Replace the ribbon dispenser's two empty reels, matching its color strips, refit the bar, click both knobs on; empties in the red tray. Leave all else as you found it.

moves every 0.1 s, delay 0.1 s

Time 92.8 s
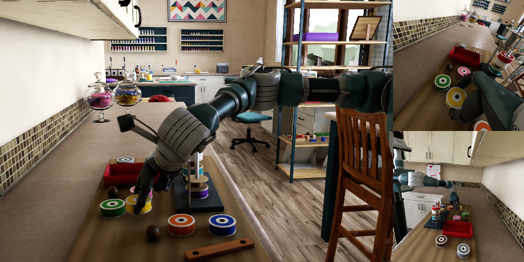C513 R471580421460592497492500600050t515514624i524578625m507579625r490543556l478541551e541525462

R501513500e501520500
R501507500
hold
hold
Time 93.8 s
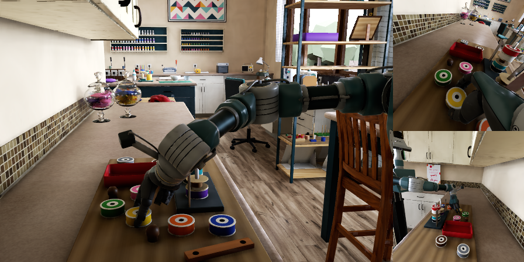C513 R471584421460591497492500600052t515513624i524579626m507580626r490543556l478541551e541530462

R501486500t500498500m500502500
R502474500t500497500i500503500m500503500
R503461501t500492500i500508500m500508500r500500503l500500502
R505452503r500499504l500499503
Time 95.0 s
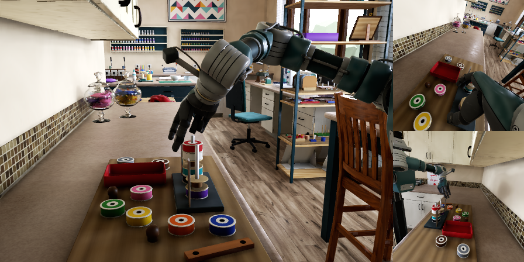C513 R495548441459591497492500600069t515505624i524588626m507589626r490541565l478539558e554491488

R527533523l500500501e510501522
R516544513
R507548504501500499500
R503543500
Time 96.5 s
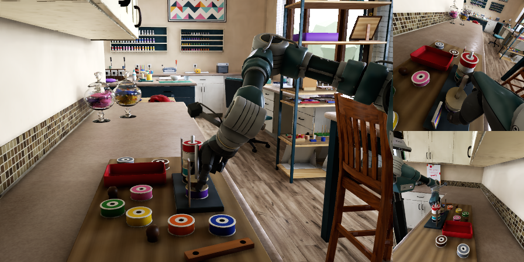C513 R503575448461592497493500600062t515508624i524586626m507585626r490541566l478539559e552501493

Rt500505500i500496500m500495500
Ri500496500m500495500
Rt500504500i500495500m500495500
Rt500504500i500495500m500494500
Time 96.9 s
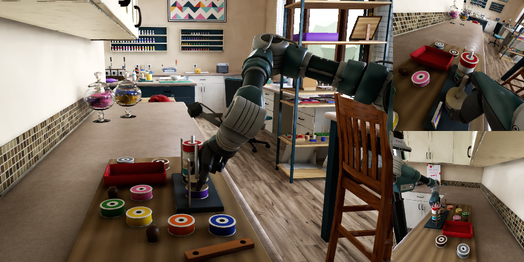C513 R503575448461592497493500600052t515513624i524581626m507579626r490541566l478539559e552501493

Rt500504500i500495500m500494500
Rt500504500i500495500m500494500
Rt500499500i500499500m500494500
Rt500502500i500498500m500498499
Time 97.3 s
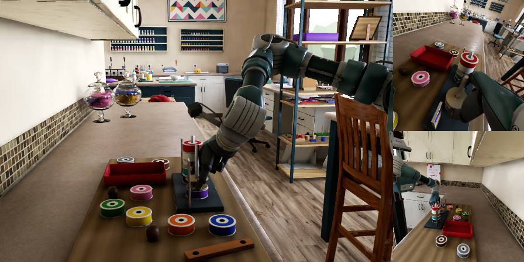C513 R503575449461592497493500600046t515515624i524577626m507574626r490541566l478539559e552501493

Rt501507499i499496499m499497498r500500497l501500498
R501495498m499497498
R501486498t501508499i499495499m500495499r500500497l501500497
R501476498t500506499r500500497
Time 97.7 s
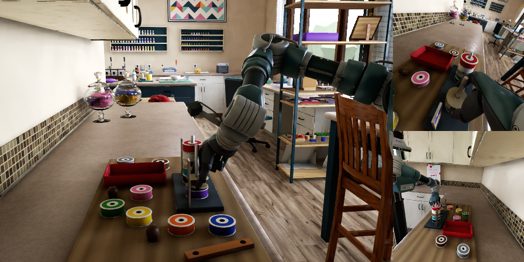C513 R503573449461592497493500600043t515517624i523576625m506574625r490541563l479539557e553499493

R501469498m500495499l500500498
R500465498t500505500r500500497l500500498
R500463498l500500498
R500464498r499500497l500501498
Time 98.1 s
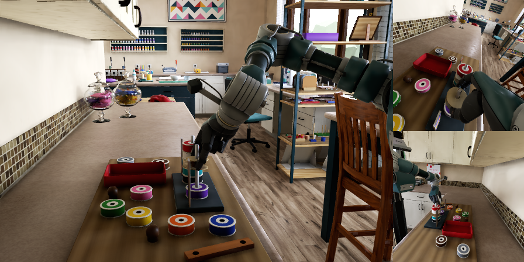C513 R503559449461592498493500600043t514517624i523576625m506574625r491540560l479540554e556492495

R500465498e512474498
R500470498e513472495
R501477498r500501499l500501499e509481497
R500486498t502506500i500494500m500497500
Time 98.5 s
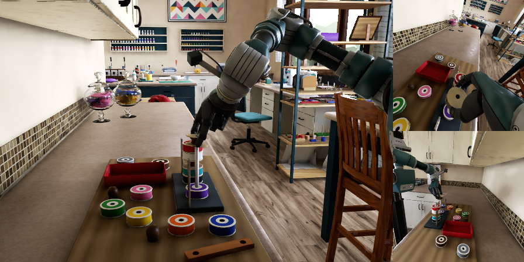C513 R503547448461592497493500600041t514517624i523576625m506571624r490541558l478541553e561483493

hold
hold
hold
hold
Rt500507499i500494499r500501499
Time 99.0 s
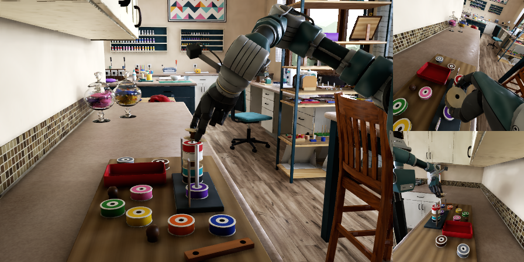C513 R503546448461592497493500600041t515517625i524576626m506570625r490541558l478541552e561482493

hold
hold
hold
R495495503501495500500t501508499i499494499
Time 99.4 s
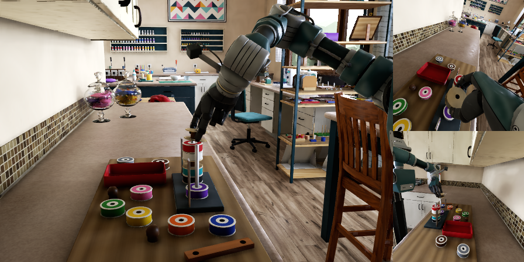C513 R503546448461592497493500600041t514517624i524576626m506570625r490542557l478541552e561482493

R487491508501490500500
R478496514502486499500i499493499r500501499l500500499
R472505518502483499500
R470512519503482499500
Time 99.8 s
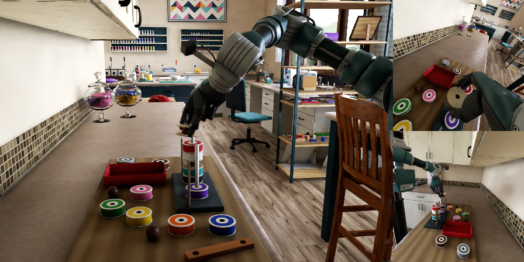C513 R494545454463593492474498597040t514518624i524576626m506570625r490543556l478541551e564484499

R470515518503481499500
R471516517503481500500
R471517518503482500500
R472518518503482499500
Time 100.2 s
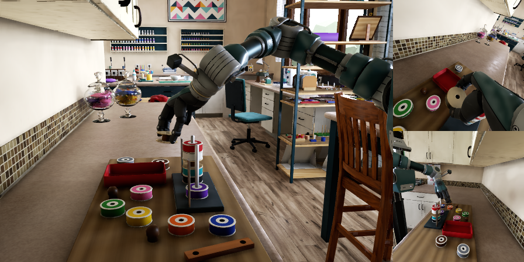C513 R481552462468594487449495586040t514518624i524576626m506570625r490543556l478541551e565490506

R471518517502482499500
R471519517502481500500
R472519517503481500500
R472519517503482500500e497517504
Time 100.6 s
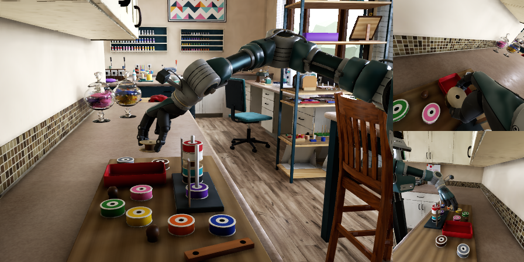C513 R469560469474595482428493569040t514518624i524576626m506570625r490543556l478541551e564498510

R472519517502482500500e495518502
R472519516502482500500e493520500
R473519516503483500500
R478516513502486500500
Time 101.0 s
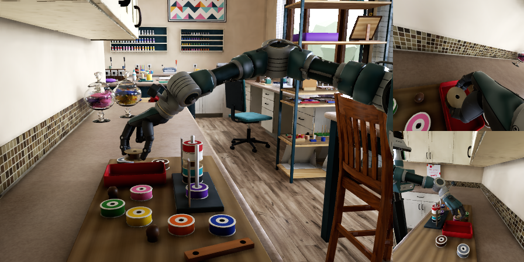C513 R457568477481596479412493548040t514518624i524576626m506570625r490543556l478541551e562506510

R484512509502489500500
R492506503
R498501499500498501500
hold
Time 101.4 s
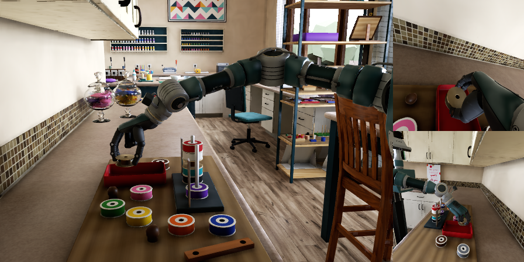C513 R452572479483596479408492538040t514518624i524576626m506570625r490543556l478541551e560510509

hold
hold
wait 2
R501506495501500499500
R501514491502500498500
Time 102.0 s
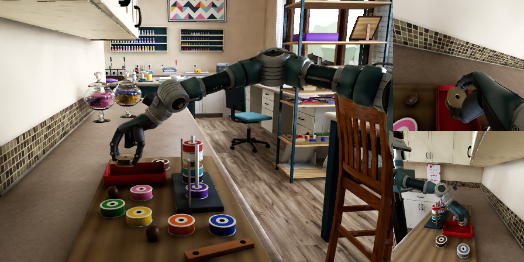C513 R452572479483596479408492538040t514518624i524576626m506570625r490543556l478541551e560510509

R501521492
R501521496
R502519500
R501513500
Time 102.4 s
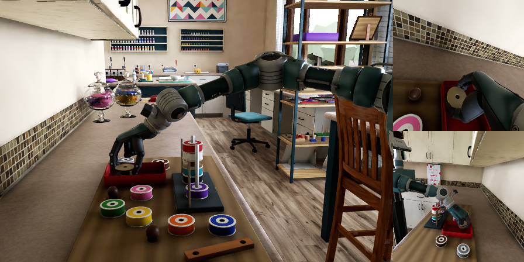C513 R452580477485597480408493538040t514518624i524576626m506570625r490543556l478541551e558514507

R501507499
R501502498501500500500
hold
hold
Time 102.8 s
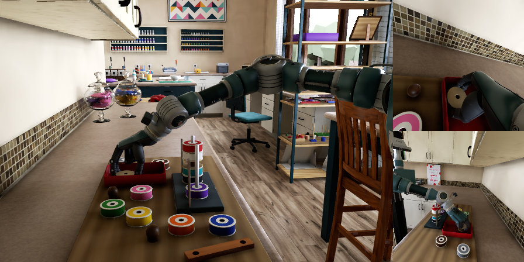C513 R452583477485597481408493538040t514518624i524576626m506570625r490543556l478541551e557515507

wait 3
R501501499
R501504499
R502506499
R501499499
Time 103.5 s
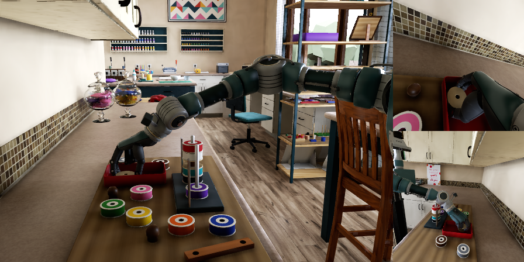C513 R452584477484597481408493538040t514518624i524576626m506570625r490543556l478541551e557515507

R501499499
hold
hold
hold
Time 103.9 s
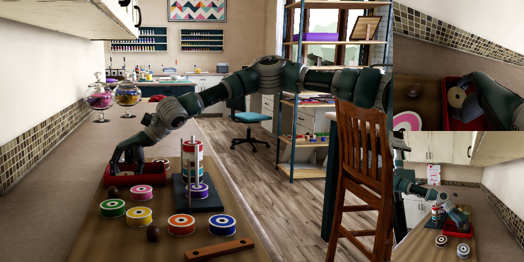C513 R452584477485597481408493538040t514518624i524576626m506570625r490543556l478541551e557515507

hold
R501499498t501506499i499494499
R501498498t500502500i500498500m500499500
Rt500499500i500501500m500501500
R501498499t500499500m500502500
R501498499t500499500i500502500m500503500
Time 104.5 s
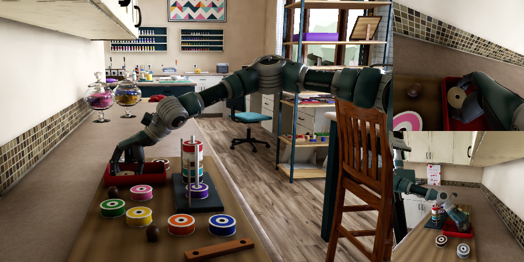C513 R452584477485597481408493538043t514517624i524577626m506571625r490543556l478541551e557515507

R501497499t500498500i500502500m500503500
Rt500495500i500505500m500507500r500500501l500500501
R501496499t501490500i500509500m500513500r500498503
R501488499t501490500i500509499m500514500r500499503l501498505
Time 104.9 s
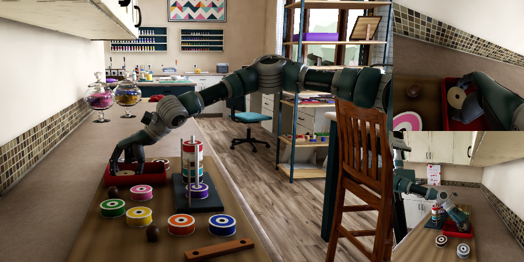C513 R452583477485597481408493538051t514513624i524581626m506577625r490543557l478541552e557515507

R501477498500501500500t501494500r500498506l501499503
R502469497499507501500i500503500l501498504
R502466494498513501500r500500504l501498503
R502468486497516501500r500500502l501499503
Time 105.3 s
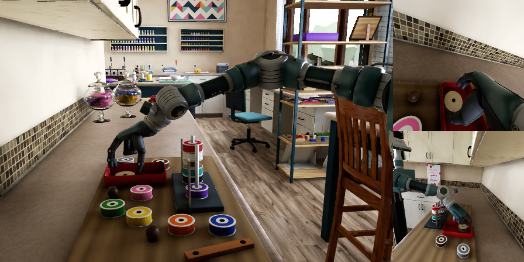C513 R452573477482597481411493544069t515505624i524589625m506589625r490540563l479539556e558509507

R502472478497517502500r500500502
R503481470497518502500
R503490466497518502500r500500501l500500501
R503499463497518501500
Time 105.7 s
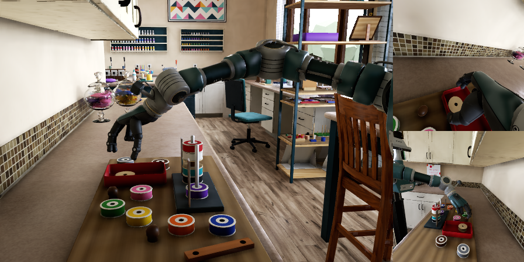C513 R453563467475595482425493566069t515505624i524589626m506589625r490541565l479539558e555503499

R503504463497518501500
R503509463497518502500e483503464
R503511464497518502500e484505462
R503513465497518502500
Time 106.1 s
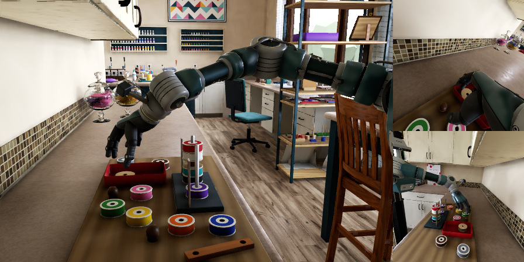C513 R453565452468594485445495584069t515505624i524589626m506589625r490541566l479538559e548503484

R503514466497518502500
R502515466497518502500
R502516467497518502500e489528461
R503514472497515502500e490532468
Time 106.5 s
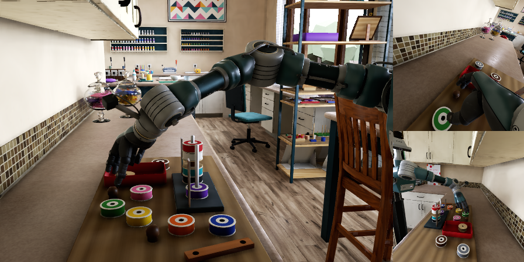C513 R454571438463592490470498595069t515505624i524589626m506589625r490541566l479538559e543511468

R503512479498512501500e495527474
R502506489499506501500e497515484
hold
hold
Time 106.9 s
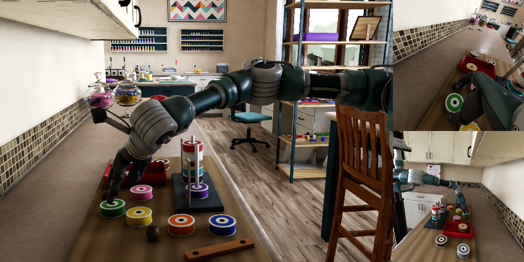C513 R454576431460591493484500599069t515505624i524589626m506589625r490541566l479538559e541517461

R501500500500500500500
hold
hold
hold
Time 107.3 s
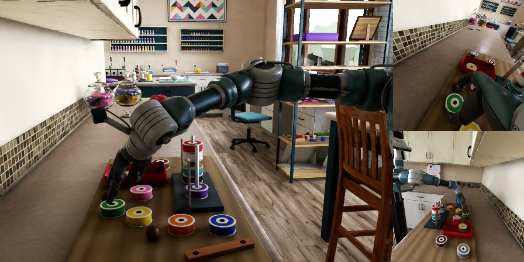C513 R454576431460591493484500599069t515505624i524589626m506589625r490541566l479538559e541517461

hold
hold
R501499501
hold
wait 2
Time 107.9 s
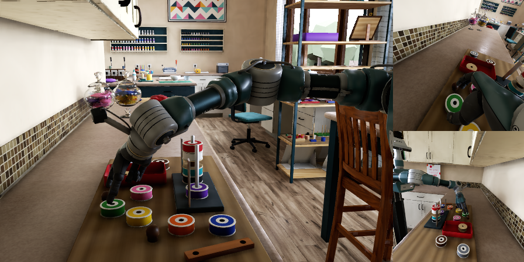C513 R454576432460591493484500599069t515505624i524589626m506589625r490541566l479538559e541517462

R502507499e500509500
R502514499e500517501
R502517499e499523501
R501515500
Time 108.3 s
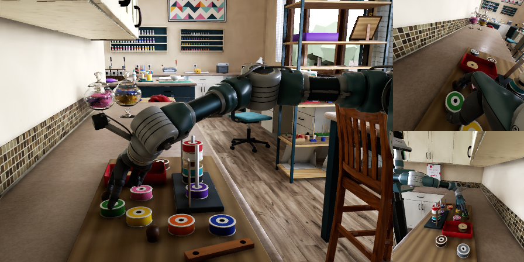C513 R455580432460591493484500599069t515505624i524589626m506589625r490541566l479538559e541523462

R502513499
R502510499e501515500
hold
R501502500
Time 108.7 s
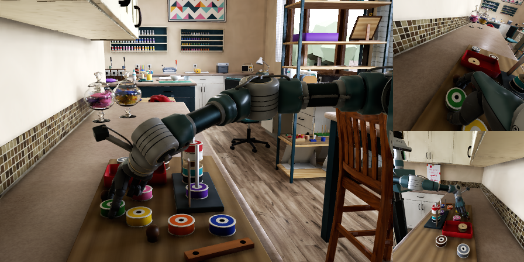C513 R455585432460591493484500599069t515505624i524589626m506589625r490541566l479538559e541528463

hold
hold
hold
Rt500506500i500496500m500495501
hold
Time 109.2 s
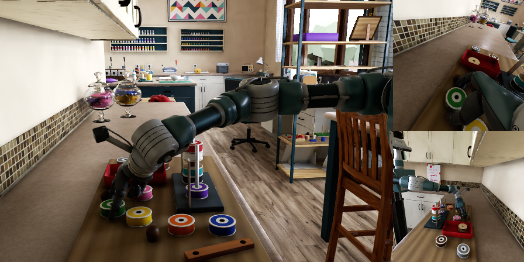C513 R455585432460591493484500599067t515506624i524588626m506588625r490541566l479538559e541528462

Ri500496500m500495500
Rt500505500i500496500m500495500
Ri500495500m500495500
Rt500504500m500495500
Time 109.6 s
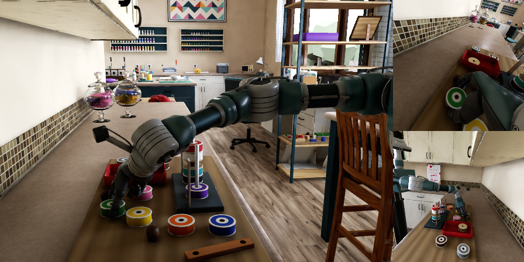C513 R455585432460591494484500599055t515513624i524583626m507582625r490541566l479538559e541528462

Rt500504500i500495500m500495500
Rt500499500i500495500m500498500
Ri500499500m499500500
Rt500505500i500499500m499498500l500501500
Rt500511499i499498499m499496499r500500498l500501498
